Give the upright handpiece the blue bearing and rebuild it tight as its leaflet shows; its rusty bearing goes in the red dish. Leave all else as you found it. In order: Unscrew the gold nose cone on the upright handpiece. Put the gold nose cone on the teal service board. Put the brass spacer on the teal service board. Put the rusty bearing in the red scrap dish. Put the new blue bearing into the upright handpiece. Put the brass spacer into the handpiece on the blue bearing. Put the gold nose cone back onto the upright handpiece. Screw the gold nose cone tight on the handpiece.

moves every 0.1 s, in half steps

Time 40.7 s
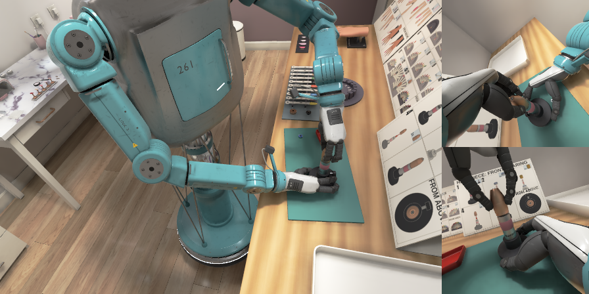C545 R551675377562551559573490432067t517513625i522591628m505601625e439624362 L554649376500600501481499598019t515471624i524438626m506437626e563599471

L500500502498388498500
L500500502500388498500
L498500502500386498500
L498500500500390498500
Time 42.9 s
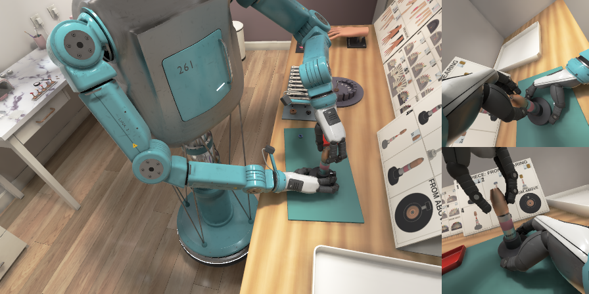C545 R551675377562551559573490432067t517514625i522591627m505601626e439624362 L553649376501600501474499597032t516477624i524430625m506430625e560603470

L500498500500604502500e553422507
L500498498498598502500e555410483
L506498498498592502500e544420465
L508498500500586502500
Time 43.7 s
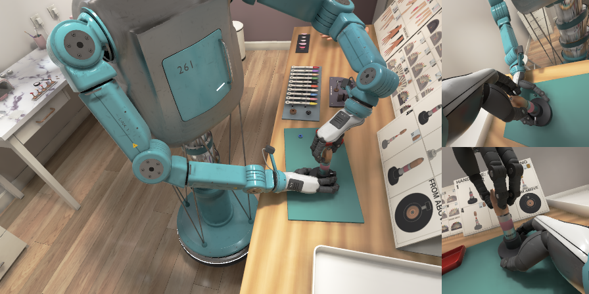C545 R551675377562551559573490432067t517514625i522591627m505601626e439624362 L554649376500600499593500537032t516477624i524430625m506430625e570586453

L500498498502612500500
L500500498502612498500e461478386
L500500500502612498500
L502500500502612498500
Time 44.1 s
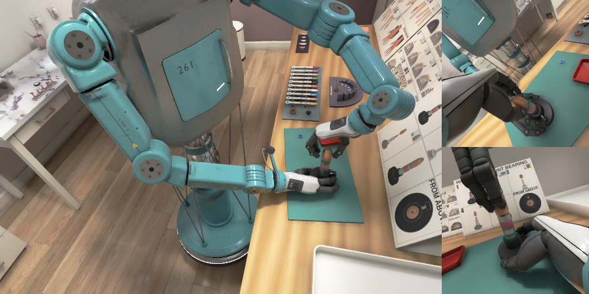C545 R551675377562551559573490432067t517514625i522591627m505601626e439624362 L553648376499600499590500457032t516477624i524430625m506430625e562583430

L502500500502608496500
L502498498502584496500
L502500500502554496500
L502500500502528498500
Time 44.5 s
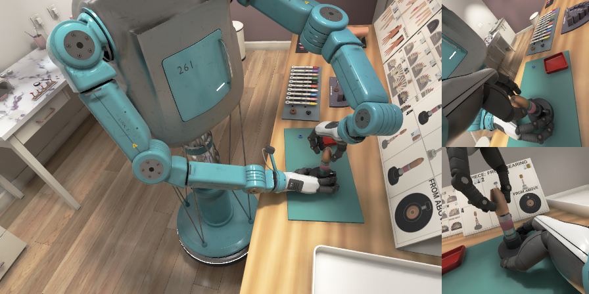C545 R551675377562551559573490432067t517514625i522591627m505601626e439624362 L554648376500600500555500417032t516477624i524430625m506430625e554581419

hold
hold
hold
Lt500495500i500503500m501505500
hold
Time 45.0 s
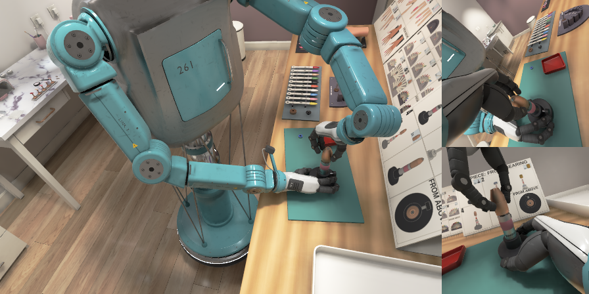C545 R551675377562551559573490432067t517514625i522591627m505601626e439624362 L554648376500600500554500416028t516475624i524431625m506432625e553580418

L502500500500498500500i500503500m500505500
Lt500501500i500503501m500505500
Li500503501m500505500
L500502500500498500500i500504500m500505500
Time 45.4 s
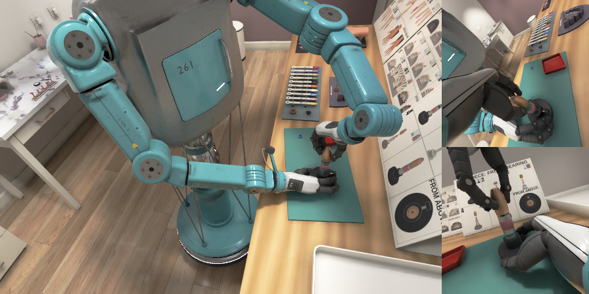C545 R551675377562551559573490432067t517514625i522592627m505601626e439624362 L554648376500600500555500416024t515475625i524435626m507437626e553580418

Li500506500m500499500
L500500500500496500500i500506500m500499500
L502500500500484500500i499506500e506494506
L502500500500466500500t500496499i499502499m500503499
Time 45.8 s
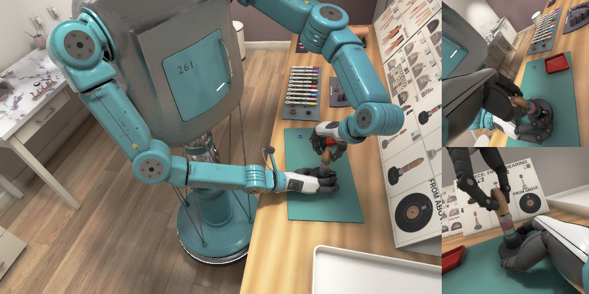C545 R551675377562551559573490432067t517514625i522592627m505601626e439624362 L554648376500600500562500422022t515476625i524440626m507437626e554580419

L500500498498434500500t500492498i499503498m500505498
L500502500498404500500t500493499m500504499
L502500500500392500500t501493499i499504499m499504499e549516583
L502500500500390500500t501492499i499504499m499505499
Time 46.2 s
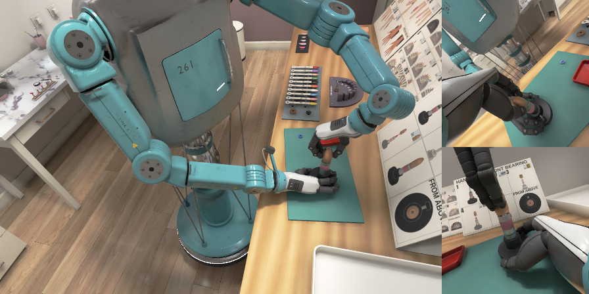C545 R551675377562551559573490432067t517514625i522592627m505601626e439624362 L554648376501600500598499479020t515473624i524440625m506437626e562583430

L500500500498388500500t502491498i499505499m499506498
L502500500498388502500t502490498i499506498m500507497e537512614
L502500500498388502500t502489497
L502500502498390500500t501488497i499507498m500507497
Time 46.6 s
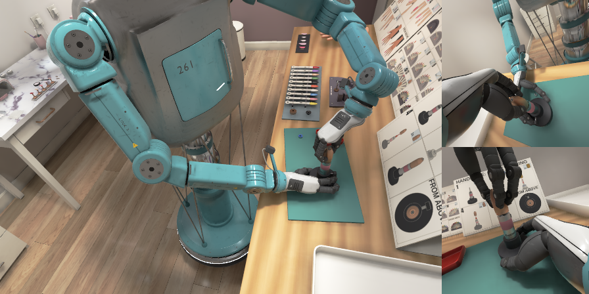C545 R551675377562551559573491432067t517514625i522592627m505601626e439624362 L554648376501600501581499559018t515473624i524440625m506438625e570585453

L502502502498396500500
L500502502498406500500
L498502502498412500500t502489497m500508497e489524553
L498502502498412500500e469562544
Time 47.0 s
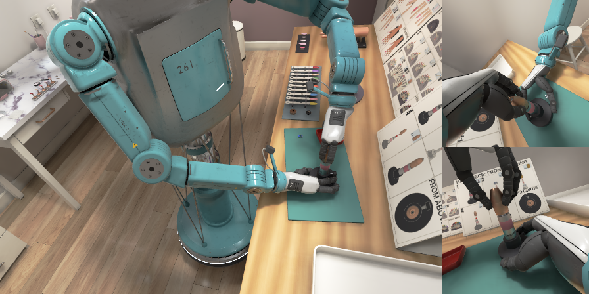C545 R551675377562551559573490432067t517514625i522592627m505601626e439624362 L553648376500600500525500597018t515472624i525440626m506437626e570587467

L500500502500410500500e454582531
L502500502500400500500
L502500502500392498500
L502500502500388498500
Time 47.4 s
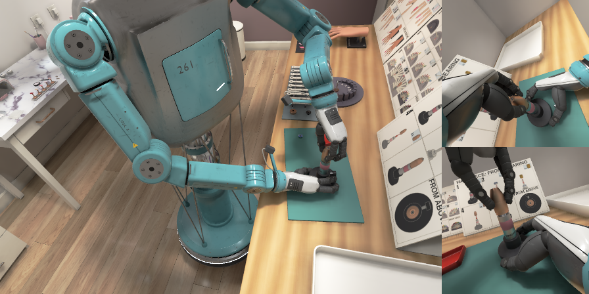C545 R551675377562551559573490432067t517514625i522592627m505601626e439624362 L554648376499600500452500588018t515472624i525440626m507437626e561602470

L502500502500386498500
L500500502500386498500
L498500502502392498500
L498500502502416498500
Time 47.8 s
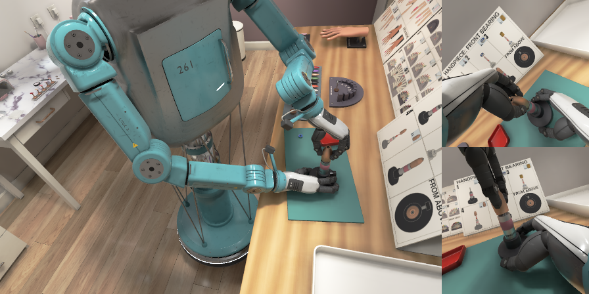C545 R551675377562551559573490432067t517514625i522592627m505601626e439624362 L554648376499600499404500527018t516472624i525440626m507438626e547614455

L496500500502446498500
L496500500504472498500
hold
L498502500502500500500
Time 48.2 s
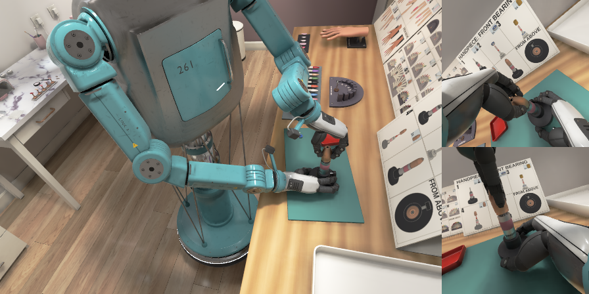C545 R551675377562551559573490432067t517514625i522592627m505601626e439624362 L554648376501600499400501509018t516472624i525440626m507438626e542616448

hold
hold
L498494500
L498490500
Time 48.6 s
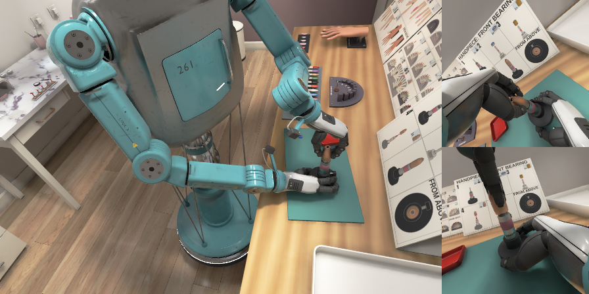C545 R551675377562551559573490432067t517514625i522592627m505601626e439624362 L554647376501600500400501509018t516472624i525440626m507438626e542616449

L498492500
L500496500t500491498i498506498m499507497
Lt500490498
Lt500489497i498507497
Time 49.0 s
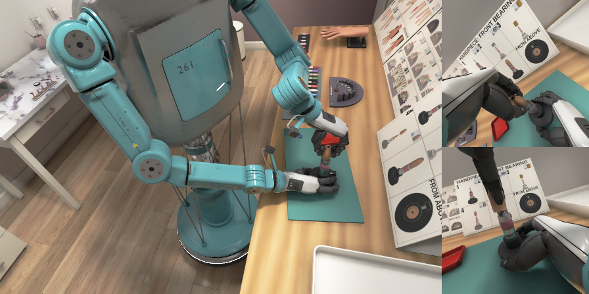C545 R551675377562551559573490432067t517514625i522592627m505601626e439624362 L554647376500600500400500510018t516472624i524440626m506438625e542616448

hold
Lt499489497
L500496500
L498476500
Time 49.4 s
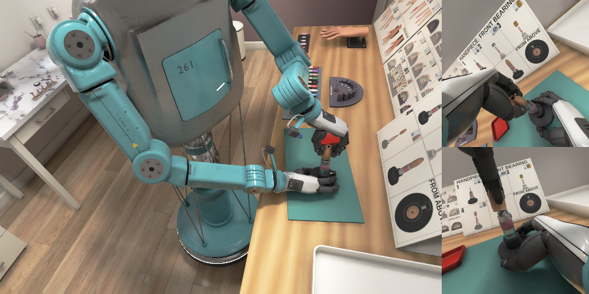C545 R551675377562551559573490432067t517514625i522592627m505601626e439624362 L554646376500600500400500509018t516472624i524439625m506438625e542616448

L496452496498502500500e467514484
L498440496e394546471
L500442502502498500500t500490498i499505499e377542462
L503452516504500498500t500489497i499506498e412522469
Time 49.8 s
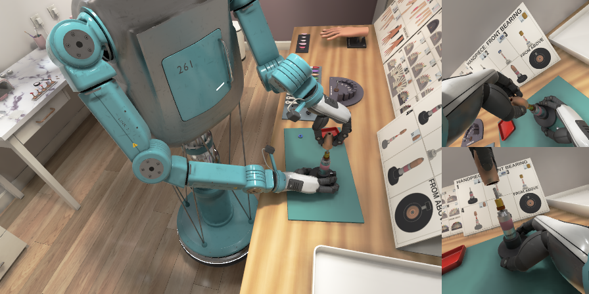C545 R551675377562551559573490432067t517514625i522592627m505601626e439624362 L553634376500600499400500510018t515473624i524440625m506438625e526622442

L502476538502512498500
L500510558500522498500m500507497
L500554562500534498500
L500590556502540500500
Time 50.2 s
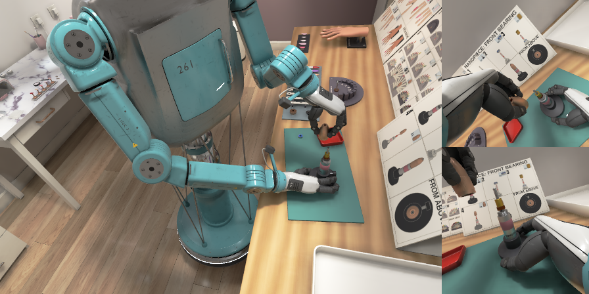C545 R551675377562551559573490432067t517514625i522592627m505601626e439624362 L554639387501600500404501529018t515473624i524441625m506438625e522627454

L499606554502542500500e486514631
L499606550500540500500
L499598546498536500500
L499588540498530500500
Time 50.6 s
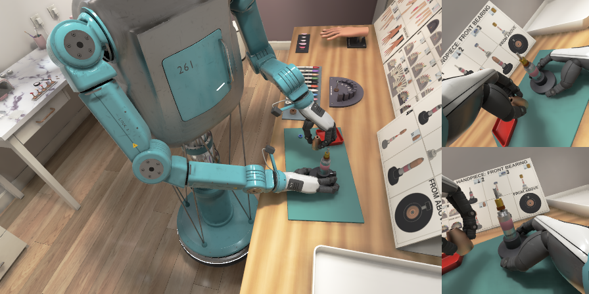C545 R551675377562551559573490432067t517514625i522592627m505601626e439624362 L553661398501600500417501555018t515473624i524441625m506438625e520627480

L500570528500520500500
L501552516500512502500
L500534506t501490498i499503499m500506497
Rt504529494i495490501 L500520502t501492499m500505498
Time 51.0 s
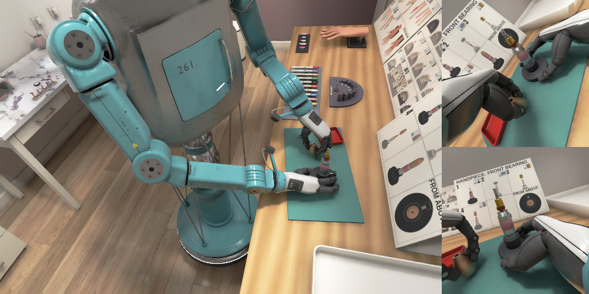C545 R551675377562551559573490432067t517514625i522592627m505601626e439624362 L553671401500600500421500562019t515473624i524441625m506439625e520625488

L500510500
hold
Lt500491498
hold
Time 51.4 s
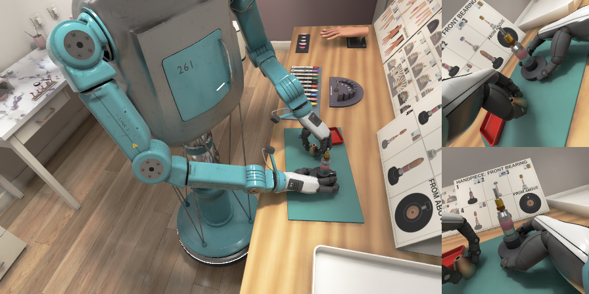C545 R551675377562551559573490432067t517514625i522591628m505601626e439624362 L553672401500600500421500561019t515474625i524441625m506439625e520625488

Lt500494499i499502500m500503499
Lt500498500i500501500m500501500
Lt500501500i500499500m500499500
Lt500501500m500499500
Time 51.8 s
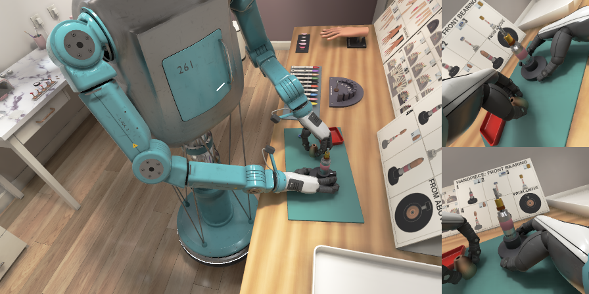C545 R551675377562551559573490432067t517514625i522591628m505601626e439624362 L553672401500600500421500561021t515475625i524439625m506437625e520625488

Lt500502500i500498500m500498500
Lt500503500i500497500m500497500
L500496500t500505500i500492500m500493500
L500474500t500502500i500492500
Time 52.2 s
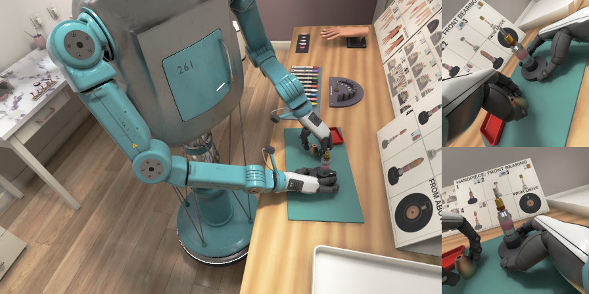C545 R551675377562551559573490432067t517514625i522591628m505601626e439624362 L553671401500600500421500561030t515479625i524434625m506432625e520625488

L500450498500502498500t500499500
L500434494500512500500
L499428488500526500500
L501424480500546500500
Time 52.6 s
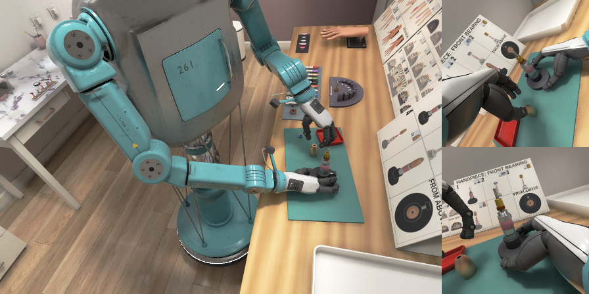C545 R551675377562551559573490432067t517514625i522591628m505601626e439624362 L553657399500600500430501572032t515477625i524430625m506430625e525624488

L502426474502562500500
L502428470502570500500
L502432466500572502500
L501442460500572502500
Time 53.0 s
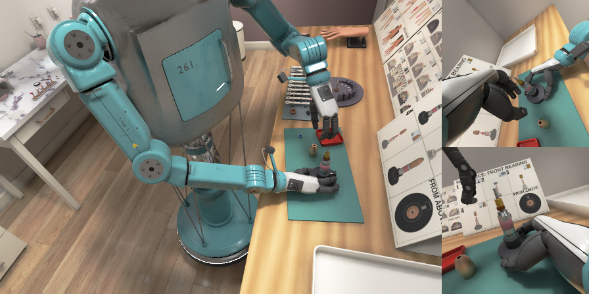C545 R551675377562551559573490432067t517514625i522591628m505601626e439624362 L553642392501600500475500597032t515477625i524430625m506430625e543616486

L503452454500570502500
L502468440500568502500
L502484432498564502500
L502500440498552500500
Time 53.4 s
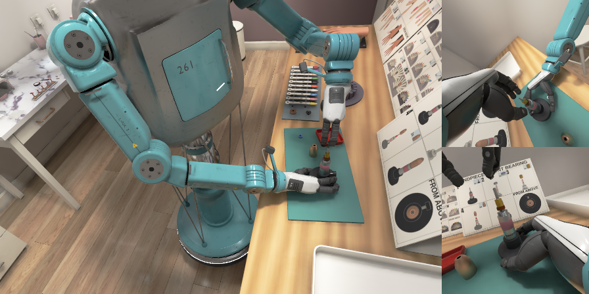C545 R551675377562551559573490432067t517514625i522591628m505601626e439624362 L553636380500600500523500597032t515477625i524430625m506430625e555609472

L501516458498536500500
L501538480500520500500
L502552494
R500502500 L500550500
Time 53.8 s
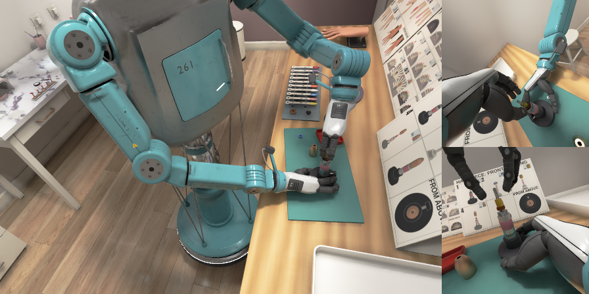C545 R551675377562551559573490432067t517514625i522591628m505601626e439624362 L554644376500600500536500593032t515477625i524430625m506430625e555609466

L500536500
L502520500
hold
L500500500
hold
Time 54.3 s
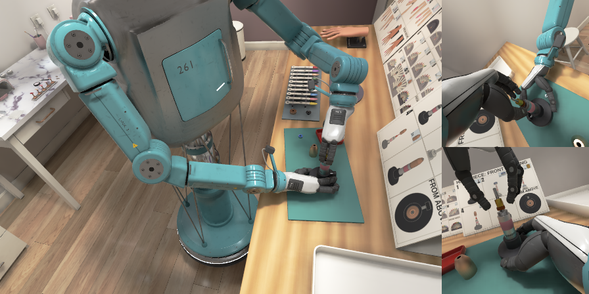C545 R551675377562551559573490432067t517514625i522591628m505601626e439624362 L554648376500600500535500594032t515477625i524430625m506430625e553610467

hold
Lt500497500m500501500
Lt500493500i500505500m500505500
hold
Lt500494500i500505500m500505500
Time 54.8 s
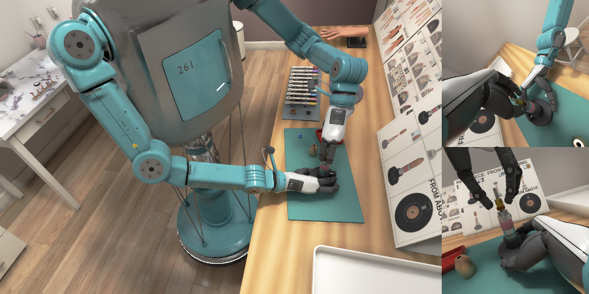C545 R551675377562551559573490432067t517514625i522591628m505601626e439624362 L554648376500600500535500594022t515471625i524434625m506434625e553610467

Lt500495500i500505500m500505500
Lt500495500i500505500m500505500
Lt500495500i500505500m500505500
Lt500495500i500505500m500505500
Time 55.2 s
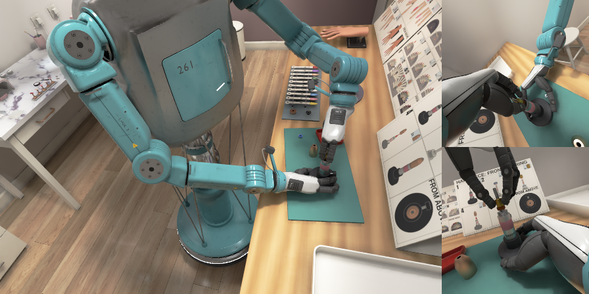C545 R551675377562551559573490432067t517514625i522591628m505601626e439624362 L554648376501600500535500594010t515465625i524440625m506440626e554610467

Lt500494500i500505500m500505500
Lt500499500i500505500m500505500
Lt500500499i500506500m500501499
Li500506500
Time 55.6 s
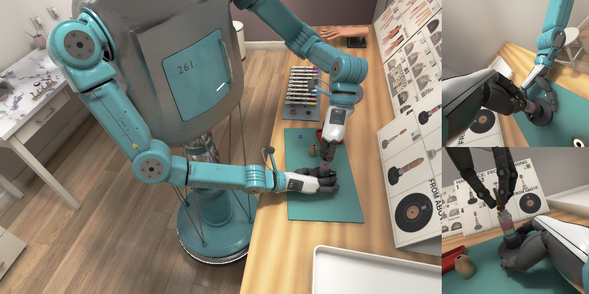C545 R551675377562551559573490432067t517514625i522591628m505601626e439624362 L554648376501600500535500594006t515465625i524445626m506443626e554610467

Lt500494499i499501500m500502499
Lt500490498i499501499m500505499
Lt501488497i499501498
L500488500t501490497i499503498m500505498
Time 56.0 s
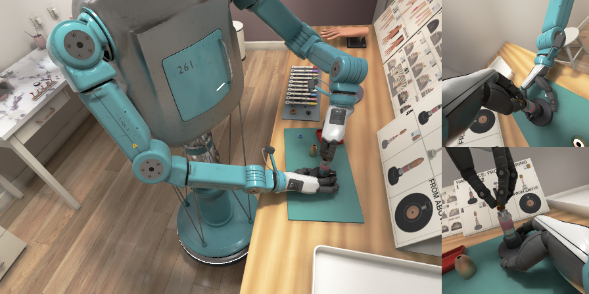C545 R551675377562551559573490432067t517514625i522591628m505601626e439624362 L554648376501600500535500594004t515463625i524445625m506443626e554610467

L500468500
L500450498
L500444500
L512454505500492500500
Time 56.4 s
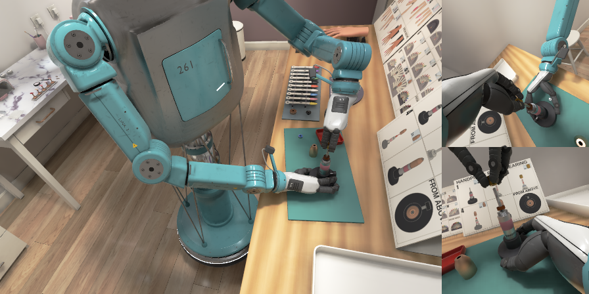C545 R551675377562551559573490432067t517514625i522591628m505601626e439624362 L554637376501600500535500594003t516463625i524445625m506443626e556608466

L533478514500482500500
L554516523500470500500
L564558528500456502500
L556588525500448502500
